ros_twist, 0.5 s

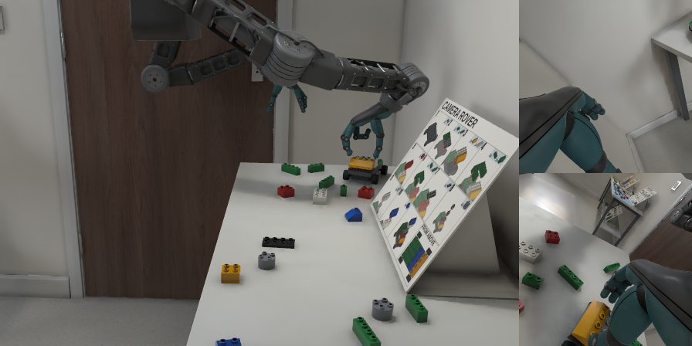R 522 -209 85, -2 -1 -100, -93 38 1, 55, tips 15 11 124, 24 80 125, 6 82 126, -10 40 66. L 361 232 121, 1 0 -100, -100 0 -1, 96, tips 15 12 123, 21 -106 124, 4 -106 125, -13 -107 122. Base. Camera 158 -1616 449, 6 96 -29, 100 -6 1

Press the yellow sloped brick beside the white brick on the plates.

right_twist: {linear: {x: -0.004, y: -0.001, z: -0.027}, angular: {x: 0.00, y: -0.02, z: 0.08}}
right_gripper: {position: 0.037}
right_thumb: {thumb_x: 0.000, thumb_y: 0.013, thumb_z: 0.000}
right_index: {index_x: 0.000, index_y: -0.011, index_z: 0.000}
right_middle: {middle_x: 0.000, middle_y: -0.013, middle_z: -0.002}
right_ring: {ring_x: 0.000, ring_y: 0.000, ring_z: 0.000}
left_twist: {linear: {x: 0.000, y: 0.000, z: 0.000}, angular: {x: 0.00, y: 0.00, z: 0.00}}
left_gripper: {position: 0.096}
left_thumb: {thumb_x: 0.000, thumb_y: 0.000, thumb_z: 0.000}
left_index: {index_x: 0.000, index_y: 0.000, index_z: 0.000}
left_middle: {middle_x: 0.000, middle_y: 0.000, middle_z: 0.000}
left_ring: {ring_x: 0.000, ring_y: 0.000, ring_z: 0.000}
cmd_vel: {linear: {x: 0.000, y: 0.000}, angular: {z: 0.000}}
